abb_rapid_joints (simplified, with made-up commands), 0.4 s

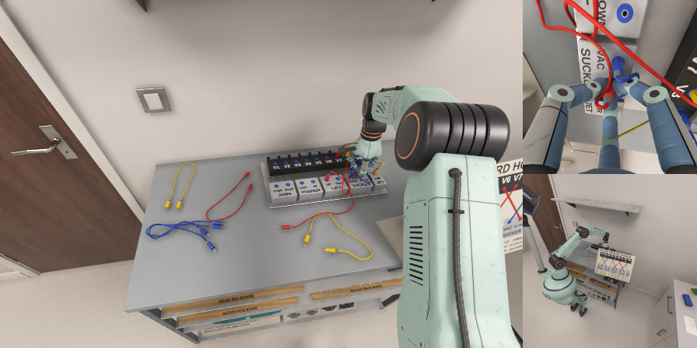R joints 17 45 66 -4 65 7, 564 -207 937, -9 -8 -99, 92 -38 -6, 6, tips 0 -11 147, 9 7 147, -9 6 147. Torso joints 274. Base. Camera 52 202 1523, 67 -7 -74, -10 -99 0
MoveAbsJ [17.3,44.7,66.2,-4.2,65.3,6.9], v10, fine, tool0;
g_MoveTo 6.5;
Set_thumb [0.0,-11.4,146.7];
Set_index [9.2,6.6,146.9];
Set_middle [-9.1,6.1,146.9];
Set_torso [273.7];
Set_base [0.0,0.0,0.0];

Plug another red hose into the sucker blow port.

MoveAbsJ [17.3,44.4,65.9,-4.1,65.9,6.9], v20, fine, tool0;
g_MoveTo 17.4;
Set_thumb [0.0,10.5,133.8];
Set_index [-17.8,-10.1,126.2];
Set_middle [17.2,-9.7,126.2];
Set_base [0.0,0.1,0.0];
